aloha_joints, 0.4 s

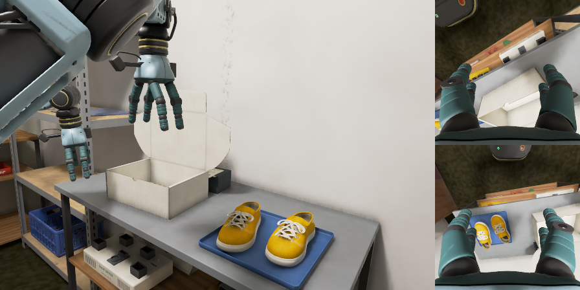R joints 136 8 -112 65 136 -98 -39, 473 -30 347, 0 0 -100, 0 100 0, 112, tips 19 -66 131, 19 66 131, -19 66 131, -19 -66 131. L joints 96 79 -84 118 90 -94 -72, 432 334 160, 14 2 -99, 36 93 7, 112, tips 19 66 131, 19 -66 131, -19 -66 131, -19 66 131. Torso joints 607. Base. Camera 151 -558 426, 68 70 -21, 72 -69 3
[1.671, 1.372, -1.471, 2.057, 1.579, -1.641, -1.265, 1.00, 0.019, 0.066, 0.131, 0.019, -0.066, 0.131, -0.019, -0.066, 0.131, -0.019, 0.066, 0.131, 2.373, 0.147, -1.963, 1.143, 2.379, -1.714, -0.678, 1.00, 0.019, -0.066, 0.131, 0.019, 0.066, 0.131, -0.019, 0.066, 0.131, -0.019, -0.066, 0.131, 0.607, 0.000, 0.000, 0.000]

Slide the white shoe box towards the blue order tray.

[1.667, 1.368, -1.474, 2.044, 1.577, -1.637, -1.273, 1.00, 0.019, 0.066, 0.131, 0.019, -0.066, 0.131, -0.019, -0.066, 0.131, -0.019, 0.066, 0.131, 2.365, 0.136, -1.964, 1.124, 2.378, -1.717, -0.684, 1.00, 0.019, -0.066, 0.131, 0.019, 0.066, 0.131, -0.019, 0.066, 0.131, -0.019, -0.066, 0.131, 0.607, 0.033, 0.029, 0.016]
